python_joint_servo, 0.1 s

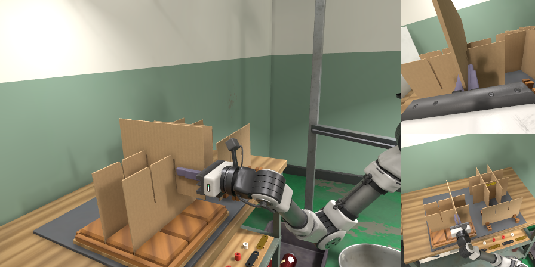R joints -12 31 -51 120 135 80 44, 700 379 168, 99 16 0, 16 -99 0, 3. Torso joints 549. Base. Camera 204 884 458, 63 -73 -26, -77 -64 -4
arm.servo_j([-0.208, 0.548, -0.896, 2.090, 2.357, 1.393, 0.767])
arm.gripper.move(0.003)
torso.move(0.549)
base.move(0.000, 0.000, 0.000)

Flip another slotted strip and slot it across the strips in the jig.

arm.servo_j([-0.195, 0.506, -0.916, 2.084, 2.329, 1.368, 0.787])
arm.gripper.move(0.000)
